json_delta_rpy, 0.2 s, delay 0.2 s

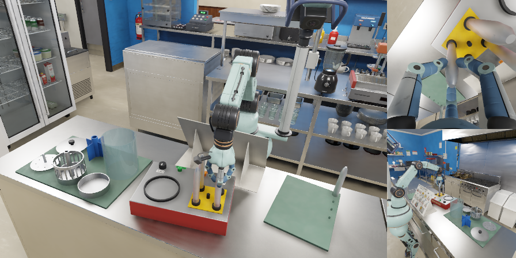R 589 60 220, 0 0 -100, -95 -32 0, 18, tips 0 -16 146, 15 9 146, -15 8 146. Base. Camera 1302 254 852, -80 -33 -50, -40 91 3

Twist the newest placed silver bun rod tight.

{"arm": {"grip": 0.19, "thumb": {"thumb_x": 0.0, "thumb_y": -4.5, "thumb_z": -0.3}, "index": {"index_x": 3.9, "index_y": 3.3, "index_z": -0.5}, "middle": {"middle_x": -4.3, "middle_y": 2.4, "middle_z": -0.3}}}
